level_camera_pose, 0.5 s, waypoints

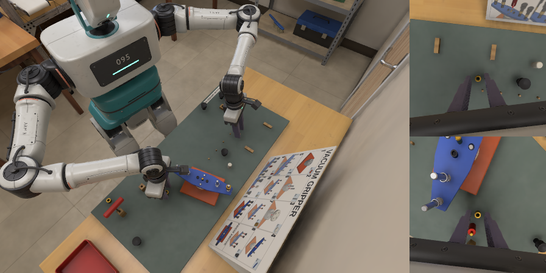R -154 826 266, 0 100 0, -14 0 -99, 32. L 131 818 517, 19 98 -8, -39 0 -92, 32. Base. Camera 863, -1 86 52, 100 2 0
R461706317500600500486500401032 L533704379519598492461500408032 B500500500

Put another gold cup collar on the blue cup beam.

R461709317
